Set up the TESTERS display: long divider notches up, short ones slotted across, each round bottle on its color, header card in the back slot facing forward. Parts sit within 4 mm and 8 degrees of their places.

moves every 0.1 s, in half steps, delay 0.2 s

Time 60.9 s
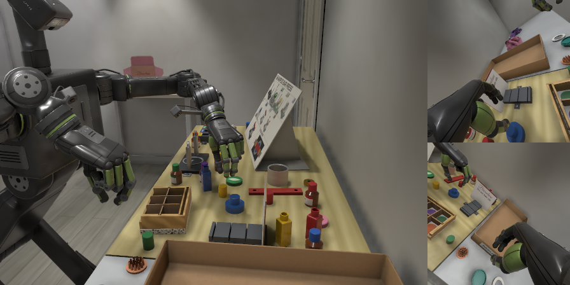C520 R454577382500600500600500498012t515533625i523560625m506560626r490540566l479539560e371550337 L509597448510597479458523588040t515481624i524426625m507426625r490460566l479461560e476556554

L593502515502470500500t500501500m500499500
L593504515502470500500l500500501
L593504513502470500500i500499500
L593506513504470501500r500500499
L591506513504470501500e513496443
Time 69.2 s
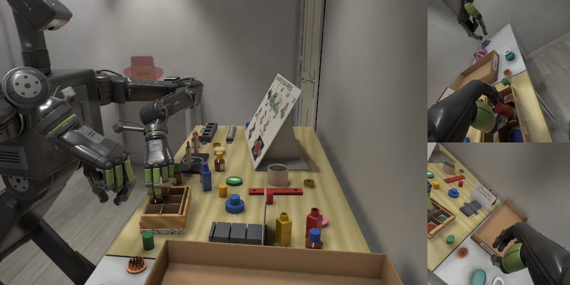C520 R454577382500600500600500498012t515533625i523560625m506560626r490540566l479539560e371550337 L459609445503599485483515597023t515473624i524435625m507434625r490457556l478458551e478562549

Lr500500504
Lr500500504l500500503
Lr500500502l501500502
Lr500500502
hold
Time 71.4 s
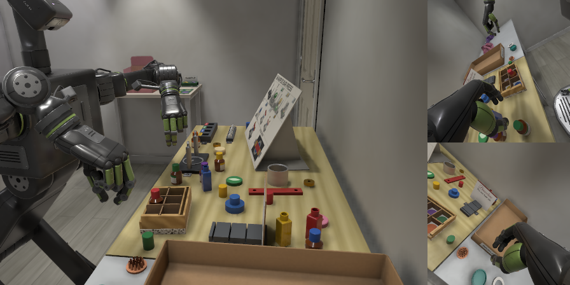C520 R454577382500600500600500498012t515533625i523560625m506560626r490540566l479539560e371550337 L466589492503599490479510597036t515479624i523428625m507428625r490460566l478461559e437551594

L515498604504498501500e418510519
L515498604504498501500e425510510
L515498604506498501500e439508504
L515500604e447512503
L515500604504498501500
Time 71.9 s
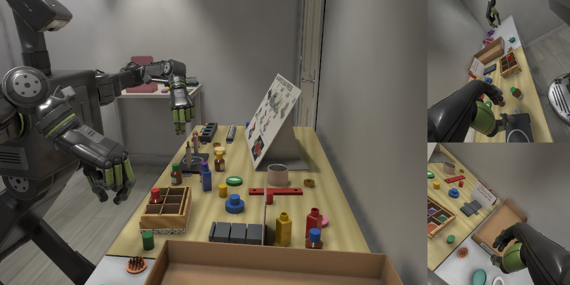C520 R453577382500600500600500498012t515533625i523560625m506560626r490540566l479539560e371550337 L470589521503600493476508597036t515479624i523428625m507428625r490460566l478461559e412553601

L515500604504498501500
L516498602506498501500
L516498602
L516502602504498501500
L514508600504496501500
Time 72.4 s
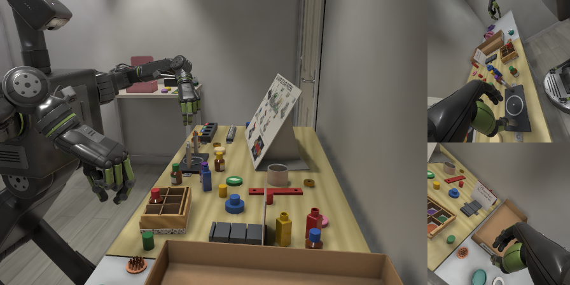C520 R453577382500600500600500498012t515533625i523560625m506560626r490540566l479539560e371550337 L474589552503600497474504596036t515479624i523428625m507428625r490460566l478461559e401554602

L514522589e500502500
L512536575504498501500e508506499
L509554554
L508564536
L505558519
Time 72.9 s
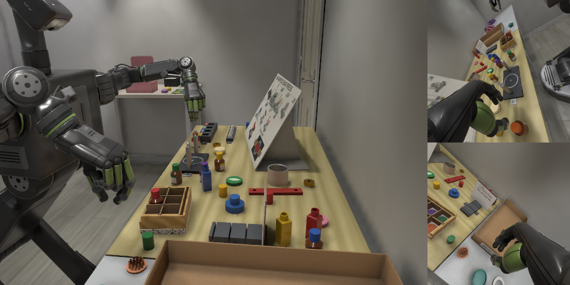C520 R453577382500600500600500498012t515533625i523560625m506560626r490540566l479539560e371550337 L477594578502600499472501596036t515479624i523428625m507428625r490460566l478461559e400555602

L503538505
L500518498
hold
hold
L500498498
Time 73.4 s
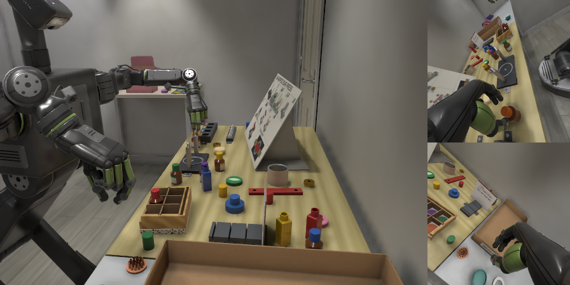C520 R454577382500600500600500498012t515533625i523560625m506560626r490540566l479539560e370549337 L478607583502600500472500596036t515479624i523428625m507428625r490460566l478461559e401555602

hold
hold
L501498496
L501500494
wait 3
L502506500
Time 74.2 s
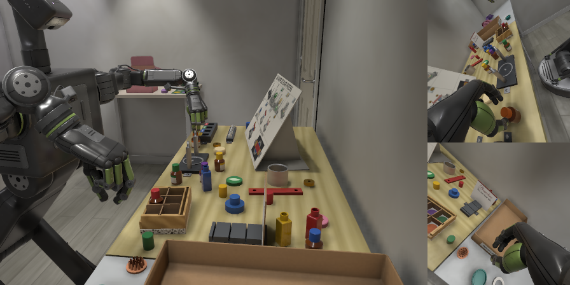C520 R453577382500600500600500498012t515533625i523560625m506560626r490540566l479539560e371549337 L479607583502600500472500596036t515479624i523428625m507428625r490460566l478461559e401555602

L502512502502498500500
L502518502
L500520500t500499500
L500520498t500495500i500503500m500502500
L500516498t500497500m500503500
L500510498t500496500m500502500
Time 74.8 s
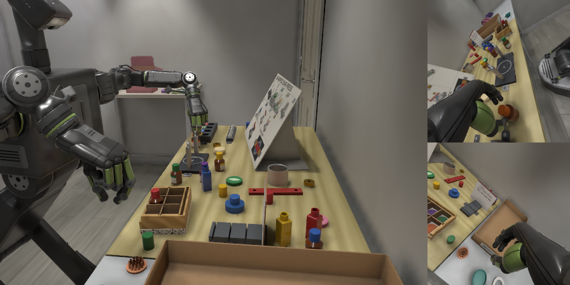C520 R453577382500600500600500498012t515533625i523560625m506560626r490540566l479539560e371549337 L479611583502600501471499596036t515479624i523428625m507428625r490460566l478461559e401554602

Lt500501500m500499500
Lt500501500m500500501
Lt500496500i500505500m500504500
hold
Lt500495500i500505500m500505500
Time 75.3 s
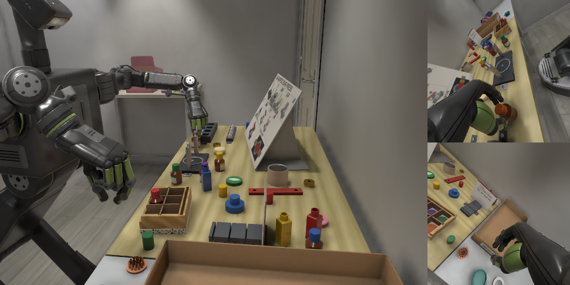C520 R453577382500600500600500498012t515533625i523560625m506560626r490540566l479539560e371549337 L479614583502600501471499596030t515475624i523431625m507430625r490460566l478461559e401554602

Lt500496500i500505500m500505500
Lt500496500i500505500m500505500
Lt500501500i500501500m500505500
Lt500495498i500502499m499502499
Lt501489497i499504498m499503498r500499498l500500498
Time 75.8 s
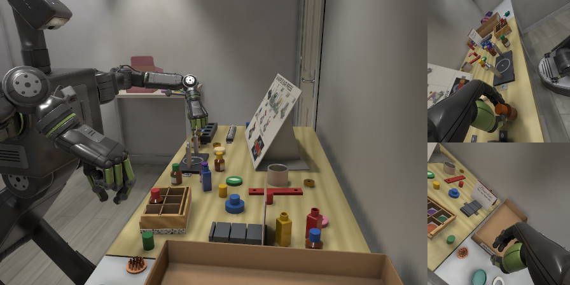C520 R453577382500600500600500498012t515533625i523560625m506560626r490540566l479539560e371549337 L479614583502600501471499596018t515471625i524438626m507437626r490460566l478461559e401554602

Lr500500497l501500497
Lt501491498i499505499r500500497
Lr500500497l501499498
Lr500500497l501500498
Lt500491497m500504498r500500497l500500498
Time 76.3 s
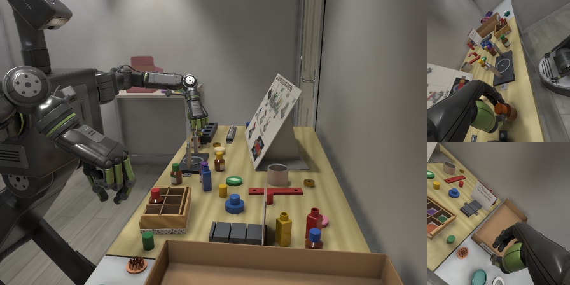C520 R454577382500600500600500498012t515533625i523560625m506560626r490540566l479539560e371549337 L479614583502600501471499596017t515469624i523438625m506437625r490460563l479460557e401554602

L500494498r500500497l500500498
L500478498t500490497i499506498l500500498
L500458500r500499497l500499498
L498430500l500499498
L497408495t501489497m500505498e502504500
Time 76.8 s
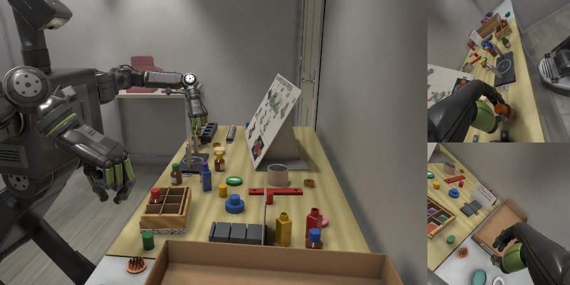C520 R454577382500600500600500498012t515533625i523560625m506560626r490540566l479539560e371549337 L479611583502600501471500596017t515469624i523438625m506437625r491460559l479460553e401554602

L497396483t502488497i499507498r499499499l500499499
L495400469
L493414446r499499499
L490432423t501488497r500498499
L489456405502498500500
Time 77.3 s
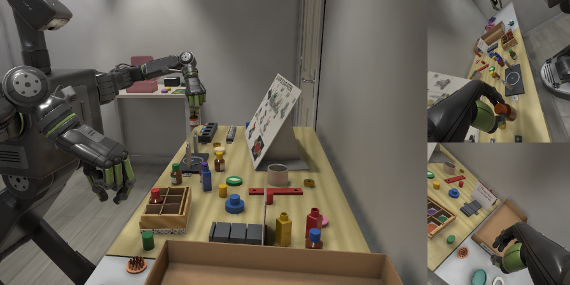C520 R453577382500600500600500498012t515533625i523560625m506560626r490540566l479539560e371550337 L478586579502600501471500596016t515469624i524438625m506437625r490458556l478458551e401554602

L487478396
L487492394
L487498393498498502500e525502498
L487500393
L487500393498498500500
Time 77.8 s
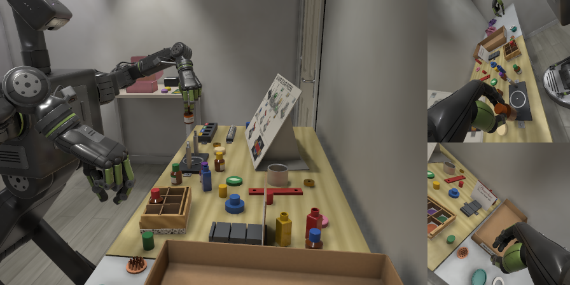C520 R453577382500600500600500498012t515533625i523560625m506560626r490540566l479539560e371550337 L475578553502600502470499595016t515469624i524438625m506437625r490457556l478458551e404553602

L487500394
L485498392500498500500
L487498393
L487500394498498500500
L487500394498498500500
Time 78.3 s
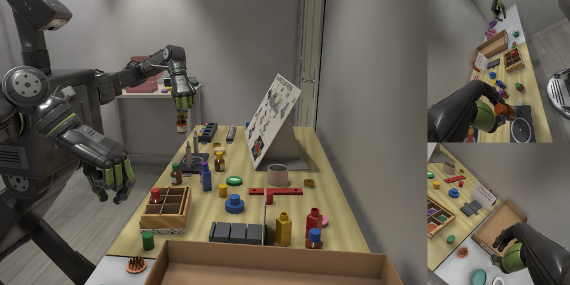C520 R453577382500600500600500498012t515533625i523560625m506560626r490540566l479539560e371550337 L471578523502600502469499595016t515469624i524438625m506437625r490457556l478458551e416551601

L487498394498498500500
L487498393498498500500e610484445
L487498393498496500500e610478433
L487498393e609474418
L485498392e602472409
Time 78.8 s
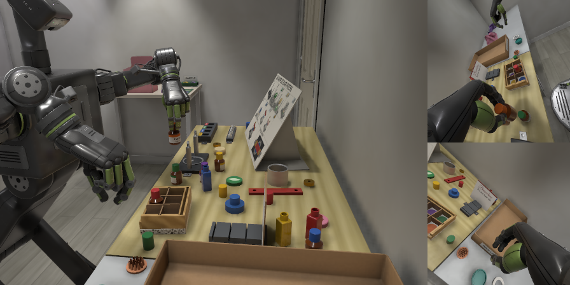C520 R454577382500600500600500498012t515533625i523560625m506560626r490540566l479539560e371550337 L467579495501600501468500595016t515469624i524438625m506437625r490457556l478458551e443548591

L485496394498498498500e594476396
L485496394e583474390
L485498394498498500500
L485498394
L485502394498498500500
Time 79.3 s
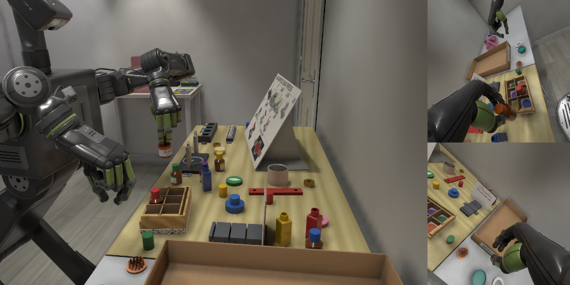C520 R454577382500600500600500498012t515533625i523560625m506560626r490540566l479539560e371550337 L464578466502600501466499594016t515469624i524438625m506437625r490457556l478458551e469541566

L486510398498498500500
L486524411498498500500
L488538425
L491556446
L493568466e508536463
